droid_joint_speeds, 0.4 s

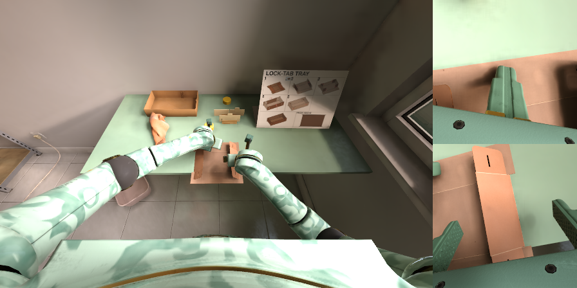R joints 15 12 -40 108 22 -96 -108, 455 -97 827, 56 1 -83, 0 -100 -1, 106. L joints 52 8 -74 63 45 -61 -122, 571 13 776, 47 -18 -86, -34 -94 1, 0. Torso joints 367. Base. Head 0 54. Camera 129 0 1393, 58 0 -81, 0 -100 0

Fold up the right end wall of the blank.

[0.01, 0.09, -0.14, -0.35, -0.22, 0.49, 0.01, 0.06, 0.00, 0.00, 0.00, 0.00, 0.00, 0.00, 0.00, 1.00, 0.000, 0.000, 0.000, 0.000, 0.00, 0.00]
